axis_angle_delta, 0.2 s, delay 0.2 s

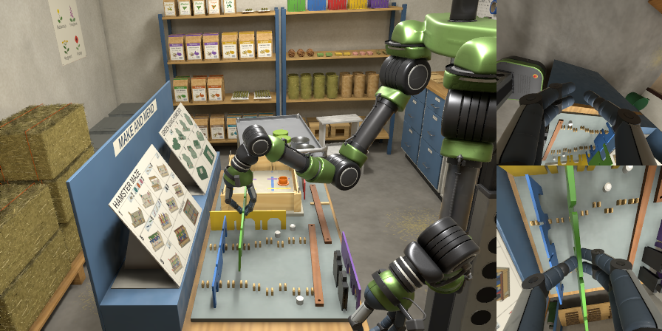R 621 -11 1062, -9 2 -100, -99 4 9, 0, tips 0 -9 144, 12 7 146, -12 7 146. L 371 527 1084, 22 -6 -97, 95 21 21, 12, tips 0 15 145, 12 -14 146, -12 -14 147. Base. Camera 579 1112 1710, 2 -91 -40, -100 0 -4

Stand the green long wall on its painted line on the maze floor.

right position: 0.0 -0.8 1.3; rotation: 0.42 0.58 0.70 0.7; thumb: 0.0 3.1 -2.2; index: 0.0 -2.7 -1.6; middle: 0.0 -2.7 -1.6
left position: 0.0 0.0 0.0; gripper: 1.3; thumb: 0.0 -0.1 0.0; index: 0.0 0.0 0.0; middle: 0.0 0.0 0.0
base: 0.0 0.0 0.0
